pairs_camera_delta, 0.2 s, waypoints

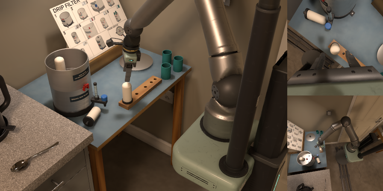R -73 -93 1519, -15 78 61, -13 -63 77, 64. Base. Camera 1809, -1 -79 -61

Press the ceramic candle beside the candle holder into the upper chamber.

position x=+1 y=+14 z=+12 rotation rx=-0.9 ry=-1.1 rz=-5.9 | base forward=+0 left=+0 turn_left=+0.0
